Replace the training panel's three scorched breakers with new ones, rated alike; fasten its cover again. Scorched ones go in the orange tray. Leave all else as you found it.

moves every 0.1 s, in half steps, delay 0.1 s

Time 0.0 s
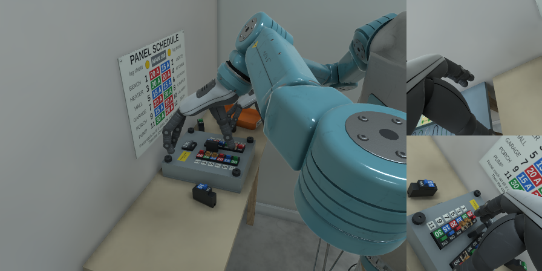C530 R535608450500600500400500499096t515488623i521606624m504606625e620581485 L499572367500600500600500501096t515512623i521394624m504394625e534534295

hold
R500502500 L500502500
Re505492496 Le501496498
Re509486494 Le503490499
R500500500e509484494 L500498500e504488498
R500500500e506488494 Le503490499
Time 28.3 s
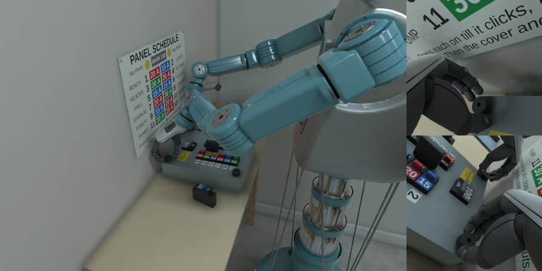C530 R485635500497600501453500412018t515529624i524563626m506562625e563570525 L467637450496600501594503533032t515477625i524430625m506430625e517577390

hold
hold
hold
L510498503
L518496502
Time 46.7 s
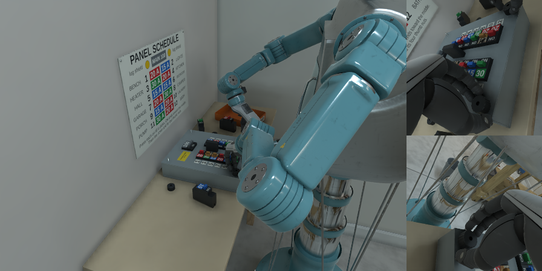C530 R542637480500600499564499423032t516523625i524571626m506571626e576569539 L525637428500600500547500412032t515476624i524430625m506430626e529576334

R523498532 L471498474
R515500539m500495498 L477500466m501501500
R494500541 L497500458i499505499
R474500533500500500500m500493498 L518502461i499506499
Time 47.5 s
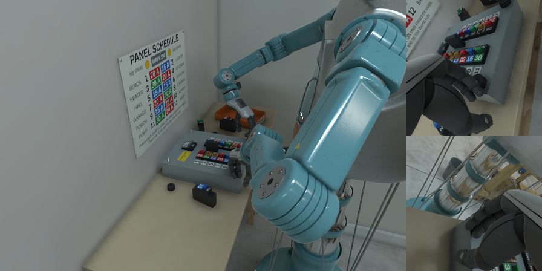C530 R536637489500600500564500423030t515523625i524570626m506566624e575568539 L529637419500600500547500412029t515476624i523434625m507430626e533571326

R471500468m500503501 L534500524e498524522
R487500464m500504501 L523502534m500498500
R505500462e487500488 L505502543
R522500466 L487502539i500499500m500496501
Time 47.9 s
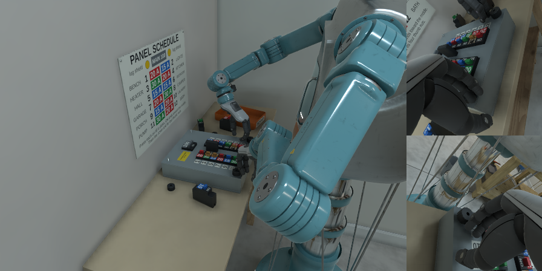C530 R533636481500600500564500423030t515523625i524567625m506569625e570569534 L534636425500600500547500412029t515476624i524431625m507434624e532577332

R533500475i500503500 L471500530m500494502
R542502497 L459500509
R544502520i501505500 L451500488m499495501
R544502537 L448500475
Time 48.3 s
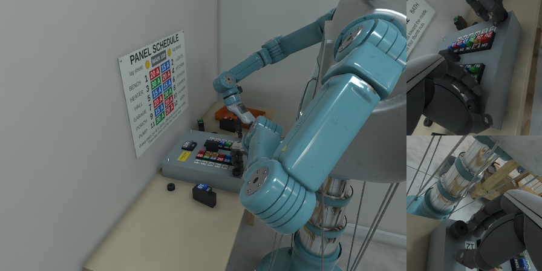C530 R540636479500600500564500423033t515523625i523573626m506570625e574569538 L527636428500600500547500412033t515476624i524430625m507425626e529576335

R536502540i501498500 L455500472
R515502541i500498500 L472502464m500503500
R492502541m500495499 L495502457i499505500m500503500
R475500535i500499500m500494499 L517502460i499506500
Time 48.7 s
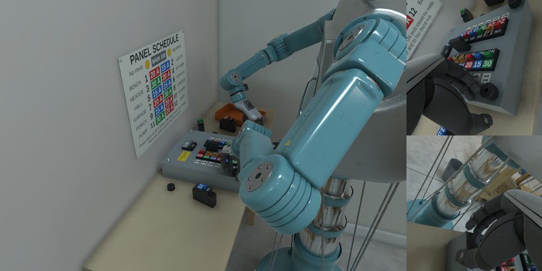C530 R544636487500600500564500424035t515523625i524571625m507575626e579568543 L522636422500600500547500412034t515476624i524425626m506429626e530571329

R462500523i500499500m500492498 L532502471i500508499
R458498503 L541500491
R460498485m499496499 L543500507
R465500475m499500500 L539500518i500499500
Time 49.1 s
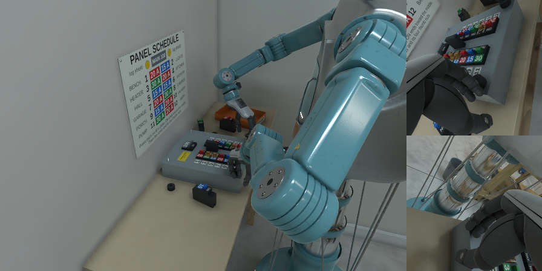C530 R536636488500600500564500423030t515523625i524570625m507567624e575568539 L529636419500600500547500412030t515476624i524433625m506430626e533572326

R472500470 L532500522i500498501
R487500464m500503501e477498479 L523502532i500497500m501498500
R503500463 L506502540
R520500467 L487502541i500499500m501495501e478516538
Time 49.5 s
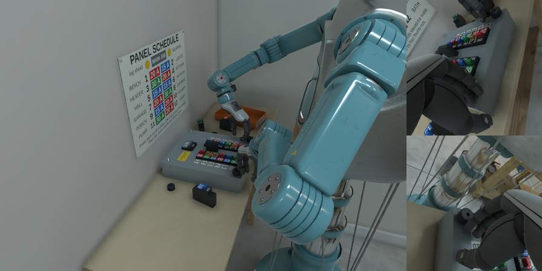C530 R533636481500600500564500423030t515523625i524568625m506569625e570568534 L534636425500600500547500412029t515476624i524431625m506434624e533577332

R534502477 L471502532m501494502
R540502500 L459502509m501494502
R542502521i501505501 L451500488m500494502
R544502537 L448500475
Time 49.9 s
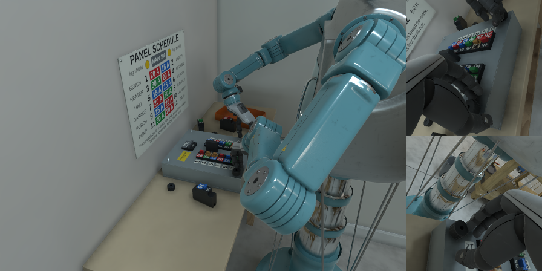C530 R540636479500600500564500423033t515523625i524573626m506570625e574569538 L527636428500600500547500412034t515476624i524430625m508425626e529576335

R536502540 L454500472m498502500
R516502543i500498500 L472500464m499503499
R492500541i500498500m500496499 L495502457i499505499m500504499
R472498534m500494499 L517502460i499507499m500503499
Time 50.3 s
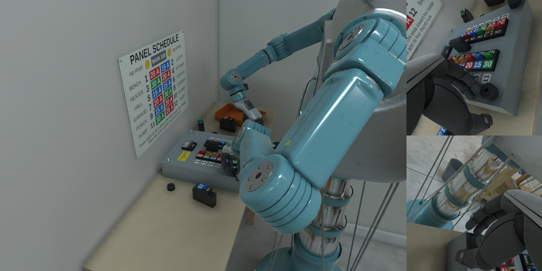C530 R544636487500600500564500423034t515523625i524571626m507574626e579568543 L522636422500600500547500412035t515476624i524425626m506428626e530571329

R462498523 L531500469i499508499
R458498503m500494499 L539498490i500507499
R460498485m499497499 L541500508
R463498475 L539500518i501499500
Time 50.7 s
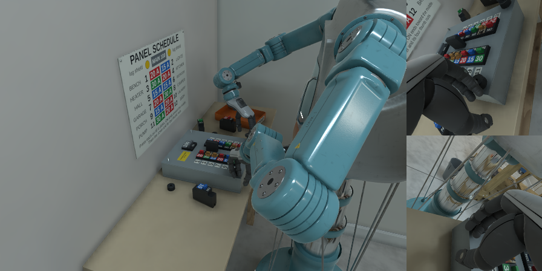C530 R536636488500600500564500423030t515523625i524570626m507567625e575567539 L529636419500600500547500412030t515476624i523433625m506430625e533571326

R470498471m500501500 L532498522i501497501
R487498464m500502501 L521498533
R505500462m500503501e487500488 L506500540
R522500466 L487500539
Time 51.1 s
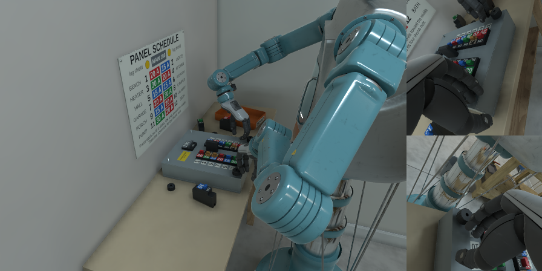C530 R533636481500600500564500423029t515523625i524566625m506569625e570568535 L534635425500600500547500412029t515476624i524431626m506434624e533577332

R531498476m500501500 L471500530m500496502e477504530
R540500498i501505501 L460498508m500496501
R544502522i501506501 L453500488m500495502
R546504536i501505501 L450502474
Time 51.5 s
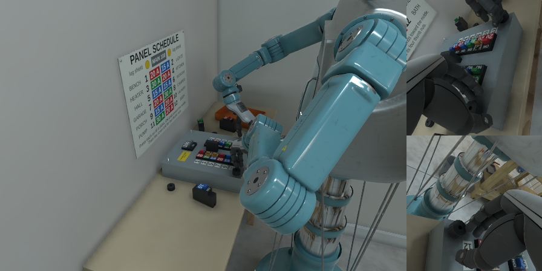C530 R539635479500600500564500423033t515523625i523572626m506570625e574568538 L527635428500600500547500412033t515476624i524431626m507426626e529576335

R539504541i501500500 L457502471m499502500
R518502542i500498500 L472500464i499502499m499503499
R493502543i500498499 L495502457m500502499
R473502536m500495499 L518502461i499504499m500502499
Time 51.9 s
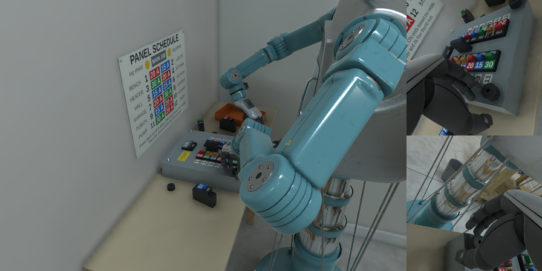C530 R544635487500600500564500423034t515523625i524571626m507574626e579567543 L522635421500600500547500412032t515476624i524429626m506429626e530571329

R462500523i500499500m500494499 L533500473i499504499
R460500502 L537500491i500502500
R463500486m500499499 L539500507i501500500
R467500474m500501500 L539500518i501498500
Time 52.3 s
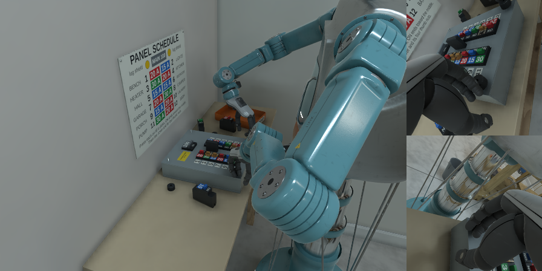C530 R536635488500600500564500423031t515523625i524570626m507568625e574567539 L529635419500600500547500412030t515476624i523432625m506430625e534571326

R472500470 L532500524
R487500464 L521500533
R503500463e487500488 L504500539
R522500466m500501500 L486500537
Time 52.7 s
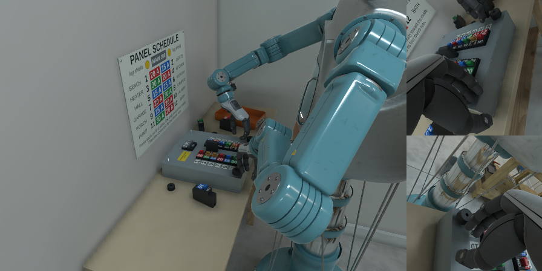C530 R533635481500600500564500423031t515523625i524570626m507569625e570568535 L534635425500600500547500412030t515476624i524430625m506432625e533578332

R532500477 L473500529e476504528
R539502501 L460502508m500498501
R539502518 L458502490
R530508512 L467508493
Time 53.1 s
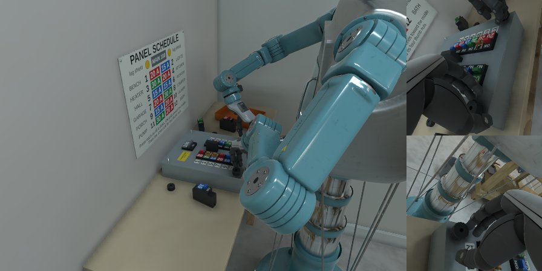C530 R540635480500600500564500423033t515523625i524572626m507570625e574568539 L527635429500600500547500412032t515476624i524430625m507427626e529576335

R518512497i500497499 L483512506
R508508493 L493508509m500502499
hold
hold
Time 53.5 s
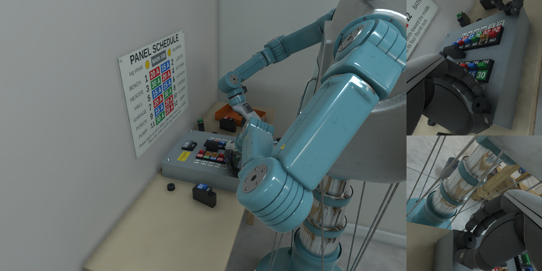C530 R543637479500600500564500423031t515523625i524569625m507570625e575569539 L525637429500600500547500412031t515476624i524430625m506430625e529577336

Ri500501500 L500500500
Rt500504499i500499500m500497500 Lt500497500i500501500m500502500
R500500500500496500500t500506499i500496500m500495500 L498500501500496500500t500495500i500503500m500505500
R500500500500490500500 L500500500500490500500t500495500
R500500500500482500500t500504500i500496500m500495500 L500500500500482500500t500495500i500503500m500505500
R500500500500474500500i500496500m500495500 L500500500500474500500t500501500i500503500m500505500
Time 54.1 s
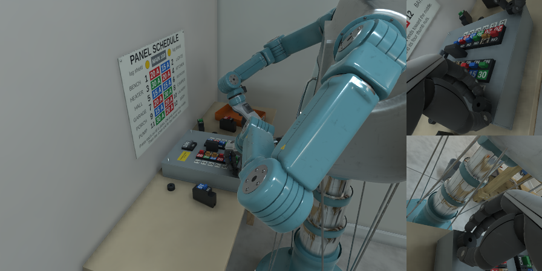C530 R543637479500600500568500427022t516528624i524566625m507565625e574569538 L525637430500600500551500414023t515472625i524433625m506435625e530578336

R499500498500466500500t499498500i500496500m499500500 L500500500500468500500t500501500i500503501m500499500
R500500500500462500500t500504499i500499500m499499499 L500500500500464500500i500503501m500499500
R498498501500462500500t501510497i499498499m500496498 L500498500500462500500i500505500
R498496501500464500500t501511497 L500494500500462500500i500506500
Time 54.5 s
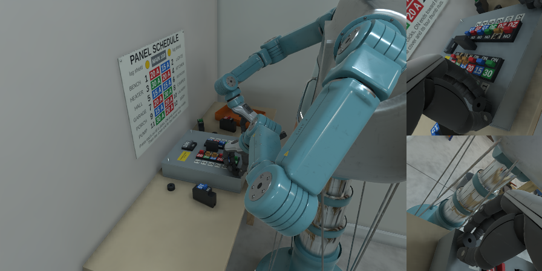C530 R543637479500600500584500446021t515528624i524564625m506564625e569569533 L525637429500600500571500429023t515473625i524436626m506435625e534584339

R500492500500472500500t501507499e479488484 L502492499500472500500
R500490500502482499500t500507499i499496499 L502490499500482500500t500494499i499502499m500502499
R500492500502490499500 L500494500498490501500t500491498i499503498m500504499
Rt501509498i499494499m499494499 L500498500
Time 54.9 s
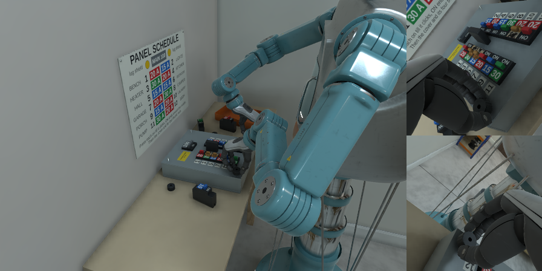C530 R543635479500600500593500462019t516530624i523565625m507564625e566567531 L525635429500600500583500444020t515473625i524439626m506436625e536588342

Rt501510497m499494498 Lt501492498i499505498m500504499
Lt501491498i499506498m500505498
R500498500t501511497 L500498500t501490498
R500484500 L500482500
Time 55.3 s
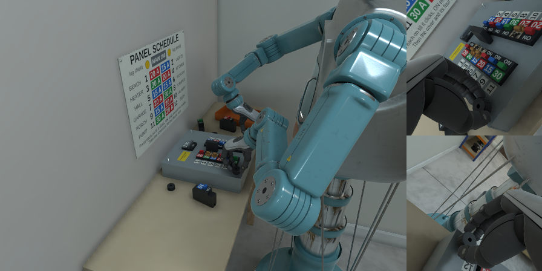C530 R543635479500600500593500463019t516530624i523564625m506563625e566567531 L525635429500600500583500444019t515471624i524439625m507436625e536588342

R501470504500502500500i500494498 L498468494m499505498e485488495
R509468518500510500500t501512497 L487468466e488470462
R516478537500518500500m500494498 L478482436e498450430
R520488554500526500500 L477514425e512446423
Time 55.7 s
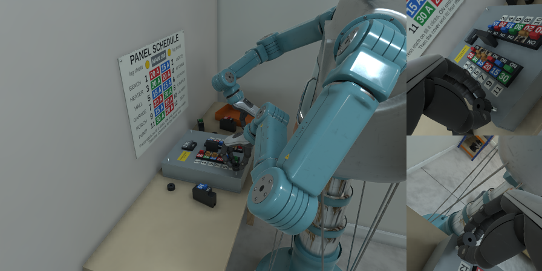C530 R544629482500600500591500458018t516530624i524564625m506562625e569564537 L523629425500600500583500444018t515471624i524439625m506436625e534582335

R524502559500530500500 L481546437e520460439
R521534552500526500500 L487574464e521490471
R514564538499518498500 L495588487e521516499
R507580519 L499580498e516526509
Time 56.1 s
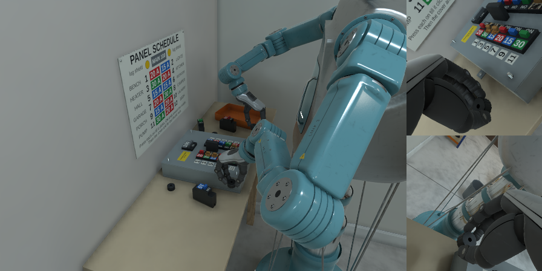C530 R548633493500600500581500442018t516530624i524564625m506562625e579565544 L519640414500600500583499444018t515471624i524439625m506437625e539578328

R502584506500502500500 L500562500t501488497i499506499m500506498e512522510
R500572500t501514496i498493498 L500542500t501490497i499505499m500505498
R500554500 L500526500
R502536499 L501514502
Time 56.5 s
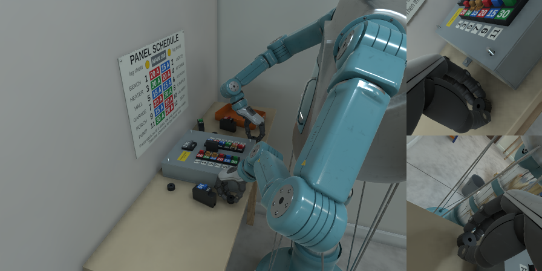C530 R549649495501600500580499440018t516530624i524564625m506563625e579572540 L519652414500600500583500444018t515471624i524439626m506436625e541582330

R500524500i499493498
R499512498 Lt500488497i499506498m500506498
Lt501487497i498507498
Lt501486497m500507498
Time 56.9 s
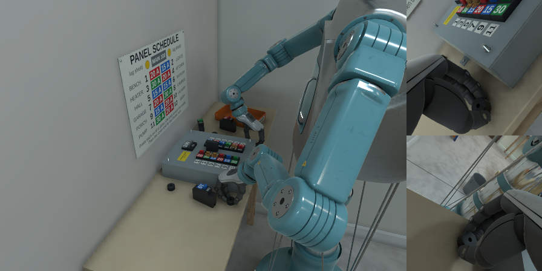C530 R549654494500600500580500440018t516530624i524564625m506562625e579573539 L519653414500600500583500444018t515471624i524439626m506437625e541582330

hold
Rt501510497i499495498m500495498 Lt500489497i499506498m500505498
R500502500t500503499i500498499m500498499 Lt500496499i500502499m500502499
Rt500499500i500501500m500501500 L499504498t500501500i500499500m500499500
Rt500499500m500502500 Lt500501500i500499500m500499500
Rt500499500i500502500m500502500 L499502498t500502500i500498500m500498500
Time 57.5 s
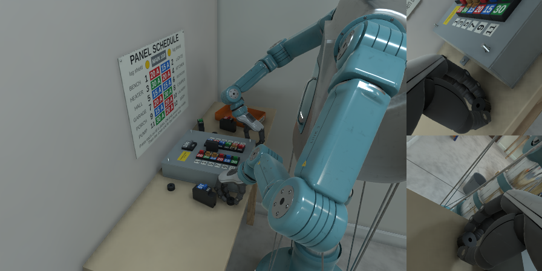C530 R549654494500600500580500440021t515528624i524565625m506564625e579573539 L519654414500600500583500444021t515472624i524438626m506435625e541582330

R498500501t500498500i500503500m500503500 L500498500t500502500i500498500m500498500
R498494501t500494500i500506500m500507500 L500494500t500506500i500493500m500494500
R500476500t500493500i500506500m500508500 L500478500t500504500i500492500m500495500
R500456500t500495500 L500456500i500494500
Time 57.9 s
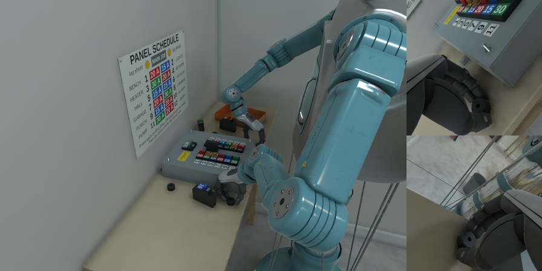C530 R549652494500600500580500440032t515523624i524571625m506570625e579572539 L519652414500600500583500444031t515477624i524431626m506430625e541582330

R500428500 L500430500
R498408501500502500500e504454533 L500410500
R497410503500512500500 L498396501
R495426508500522500500 L500398504500504500500e470466494
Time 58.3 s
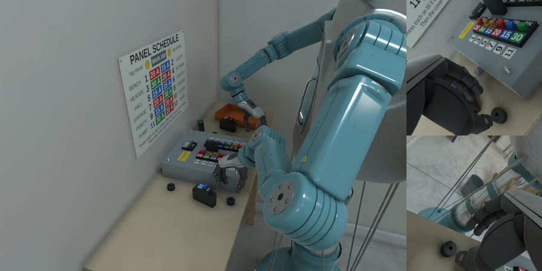C530 R548634495500600501578501437037t515521624i524572625m506573625e580564546 L519634414500600500583500444033t515477624i524429626m506429625e537576327

R492450512499530498500 L493424522500516500500
R490470512499536498500 L489454538500530500500
R490484512500538500500 L486478550500536500500
R490490512500538500500 L485494551500536500500
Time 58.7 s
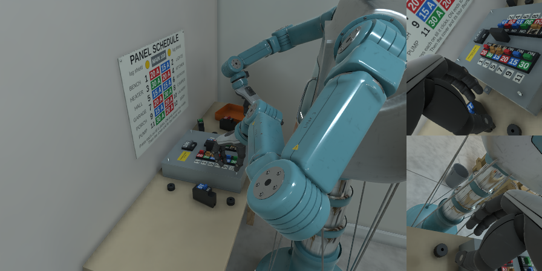C530 R546626497500600501560500420037t515521624i524572625m506573625e586561551 L517622421500600500572500430033t515477624i524429626m506429625e530572330

R490492512498538501500 L485500552500536500500
R490494514498538501500 L485500551500538500500
R490494514500538500500 L485500551502538499500
R490496512500538500500 L485500551502538499500
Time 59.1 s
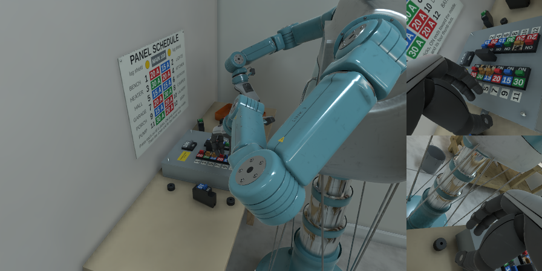C530 R544625500500600500535500406037t515521624i524572625m506573625e592560554 L514622432500600500550500413033t515477624i524429626m506429625e524572337

R488496513500538500500 L485500551500536500500
R488498513500538500500e524488512 L484500549500536500500
R490498514500538500500 L485500551500538500500
R490498514500538500500 L485500551500538500500
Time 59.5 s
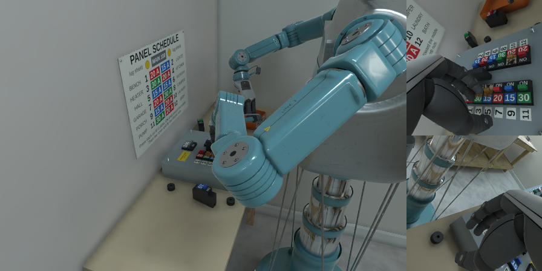C530 R542624503501600500507500400037t515521624i524572625m506573625e597558556 L511622442500600499524499403033t515477624i524429626m506429625e517571347

R490498512501538502500 L485500551500536500500
R490496512501536502500 L484500549500536500500
R492498512500536500500 L484500549502538499500e473482555
R492498512498534501500 L485500551502538499500
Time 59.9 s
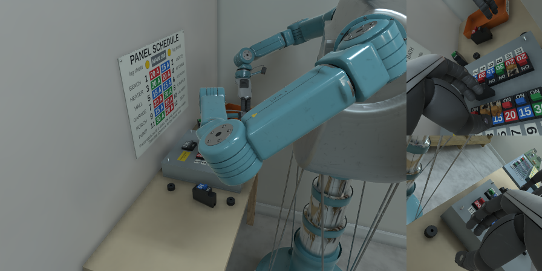C530 R540624505500600500480500402037t515521624i524572625m506573625e603556558 L508622453500600500496500400033t515477624i524429626m506429625e511568358

R493498509498526501500 L485500551500536500500
R494498507500518500500 L486504548500536500500
L487518541501532502500
R500500500500502500500 L492532531501524502500
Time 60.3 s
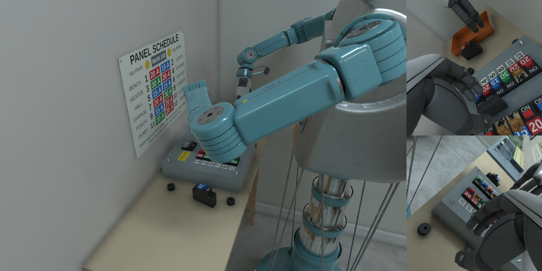C530 R538623507500600500466500406037t515521624i524572625m506573625e606555559 L504624463500600500471500404033t515477624i524429626m506429625e509567372

L495540517500512500500
R500500500 L498538505
L500534500
L499528498
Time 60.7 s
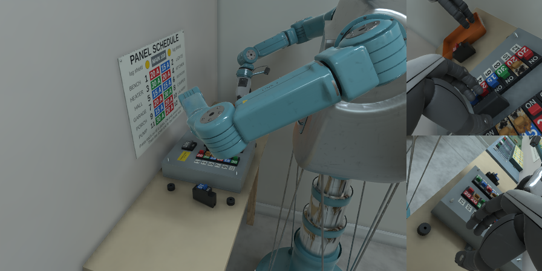C530 R538623507500600500466500406037t515521624i524572625m506573625e606555559 L504632465500600500466500406033t515477624i524429626m506429625e511570376

L502518499
hold
hold
hold
hold
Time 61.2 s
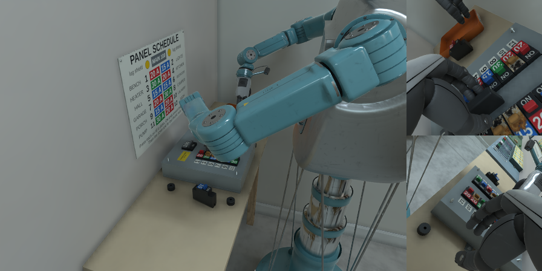C530 R538623507500600500466500406037t515521624i524572625m506573625e606555559 L504634465500600500466500406033t515477624i524429626m506429625e511572376

hold
L498500501
hold
L498498501
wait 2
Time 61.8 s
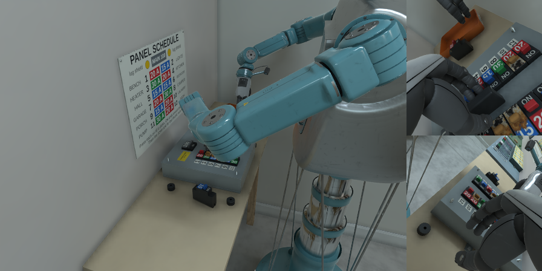C530 R538623507500600500466500406037t515521624i524572625m506573625e606556559 L504634465500600500466500406033t515477624i524429626m506429625e511571376

Rt500497500i500503500m500503500 Lt500496500i500504500m500502501
Rt500491500i500509500m500508500 L501500502t500494500i500506500m500504501
Rm500508500 Li500507500m500505500
Rt500494500 Lt500495500i500507500m500506500
Lt500496500i500507500m500506500
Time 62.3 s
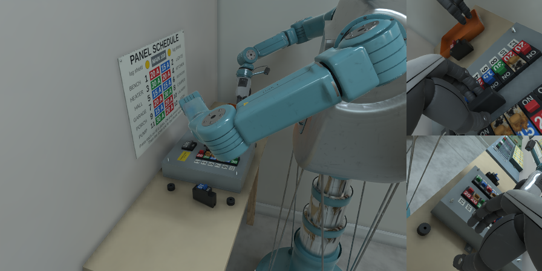C530 R538623507500600500466500406052t515513624i524580625m506581625e606556559 L504634466500600500466500406022t515472624i524435626m506433626e511571377

Lt500496500i500507500m500505500
Lt500496500i500507500m500506500
Lt500496500i500507500m500506500
Lt500501500i499502499m500506500
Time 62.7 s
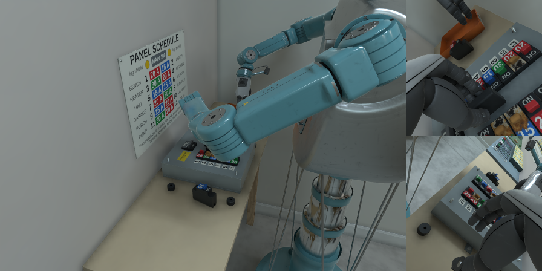C530 R538623507500600500466500406054t515512624i524581625m506582625e606555559 L504634466500600500466500406012t515468625i525442627m506441626e511571377

L499502498t500498499i499503498m500501499
Lt501490497i498507497m500503498
Lt502482495i498510497m500506497
L499500498t502478493i497513496m499509496
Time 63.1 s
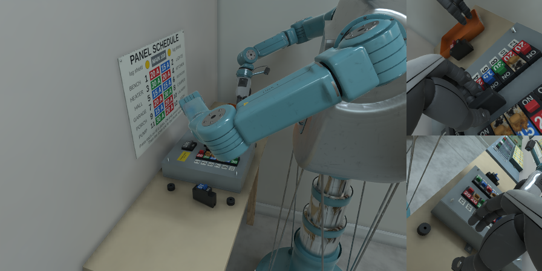C530 R538623507500600500466500406054t515512624i524581625m506582625e606556559 L504634466500600500466500406010t515468624i524444626m507443625e511571377

L499498498
L500488500i497513495
L500476500
L498462501
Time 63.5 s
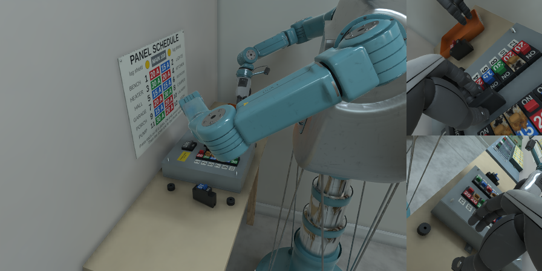C530 R538624507500600500466500406054t515512624i524581625m506582625e606556559 L504633465500600500466500406008t515467624i524444626m506443626e511571376

L499454496
L492444479e484470474
L483442459e484466457
L476456434e492474439
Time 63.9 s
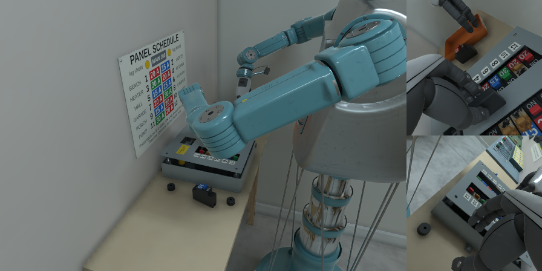C530 R538623507500600500466500406054t515512624i524581625m506582625e606556559 L503623462500600500466500406008t515467625i524444626m506443626e508566371

L471478417e503484427
L468492407e510488424
R499502498 L467496406e513488427
R493510488 L465496406e515486431
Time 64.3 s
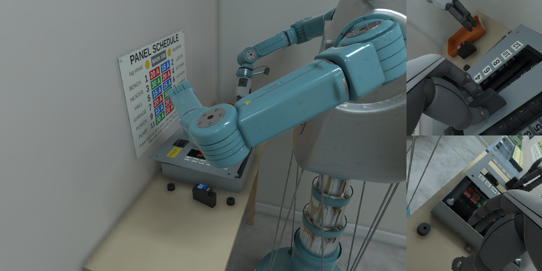C530 R538623507500600500466500406054t515512624i524581625m506582625e605555559 L496620445500600500466500406008t515467625i524444626m506443626e510563355

R485516471 L466498408e517486436
R470512449 L466498408e518484440
R458506428 L467496406e520484444
R453502415 L467496406e522484449
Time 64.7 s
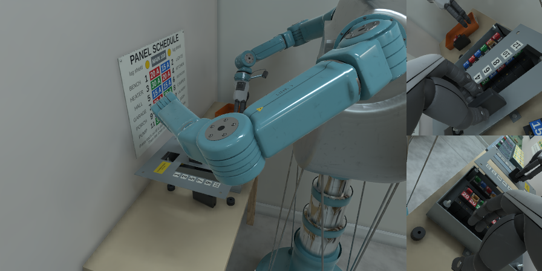C530 R534626499500600500466500406054t515512624i524581625m506582625e597560556 L489620425500600500466500406008t514467625i524444626m506443626e514560341

R450500412 L465496406e521484454
R450500410 L465496406e519482459
R450500410 L466496408e518484463
R450498410 L466496408e517484470
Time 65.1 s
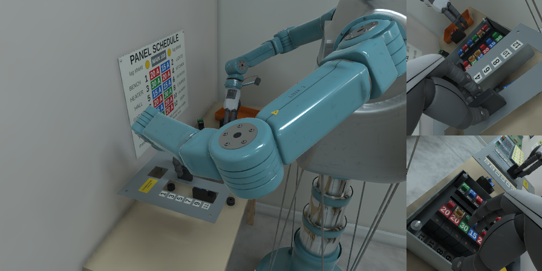C530 R523626480501600500466500406054t515512624i524581625m506582625e581564546 L482620405500600500466500406008t514467625i524444626m506443626e518557332

R450498412 L468498407e514488475
R448500413 L468506409e512492481
R451506414 L471522417e507500491
R462524433 L480550446e500514506
